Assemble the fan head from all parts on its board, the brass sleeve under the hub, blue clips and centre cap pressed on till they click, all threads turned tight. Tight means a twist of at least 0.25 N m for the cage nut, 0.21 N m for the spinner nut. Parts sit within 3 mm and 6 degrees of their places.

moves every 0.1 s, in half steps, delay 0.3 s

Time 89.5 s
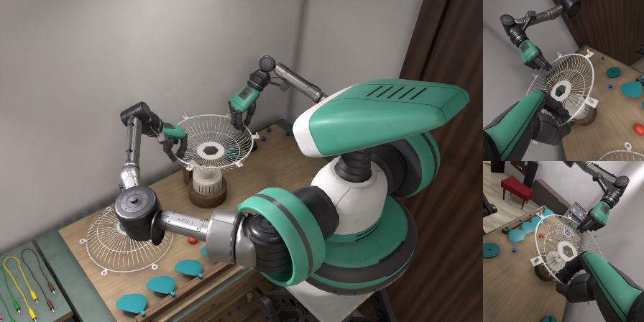C542 R509729544500600500423500436000t516540625i523554625m507553625r490542556l478541551e595703524 L458726503501600500423501436000t515462624i524448625m506448624r490457556l478458551e452685408

R500544500 L501544499m500506497
R500526497 L499528499
R501510499
hold
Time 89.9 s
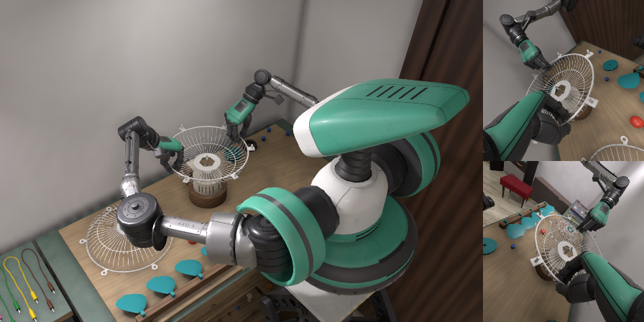C542 R507741544500600500423500436000t516540624i523554625m507554625r490543556l478542551e594708522 L456739502501600500423500436000t515462624i524448625m506448624r490457556l478458551e453691408

L503498500
hold
R500504500 L501506499
R500516500500498500500 L503516497
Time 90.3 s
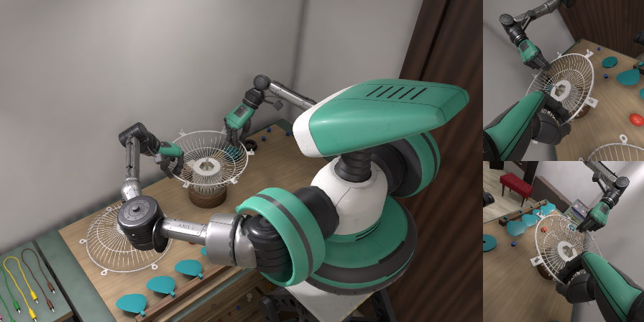C542 R507745543500600500423500436000t516540624i523554625m507554625r490543556l478542551e594709522 L456742502500600500423500436000t515462624i524448625m507448624r490457556l478458551e454692408

R501524499 L504524496500498500500
R501528499 L503528497e499504496
R500524500 L501524499
R500520500 L500518500
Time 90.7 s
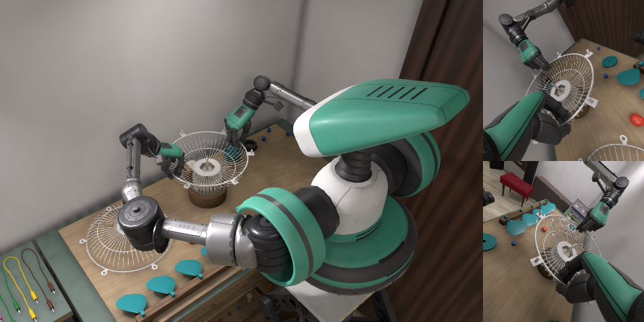C542 R507746544500600500423500436000t516540624i523554625m507554625r490543556l478542551e594710521 L456744502500600500423500436000t515462624i524448625m507448624r490457556l478458551e454693408

R501514501t499520492m498491496 L501516499
R501512499 L501514499
R501508499 L500508500
hold
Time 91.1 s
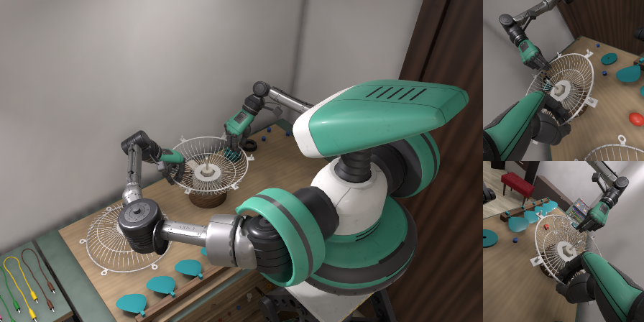C542 R507751543500600500423500436000t516540624i523554625m507554625r490543556l478542551e594712520 L457749502501600500424501435000t515462624i524448625m507448624r490457556l478458551e454694408

hold
L500504500
hold
R500500500500500500500 L499500501
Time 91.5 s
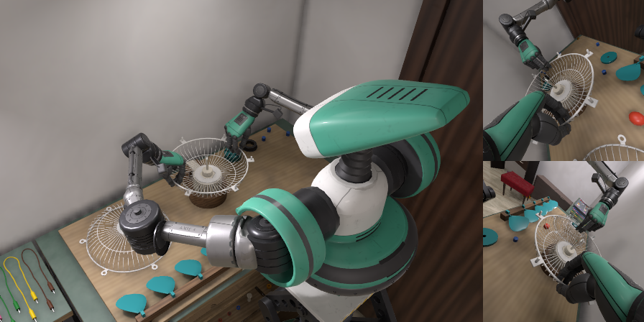C542 R507753543500600500423500436000t515540624i523554625m505554626r490543556l478542551e594712520 L457751502500600501424501436000t515462624i524448625m507448624r490457556l478458551e454695408

hold
hold
Lt502481492m499505498
R500498500 L500498500
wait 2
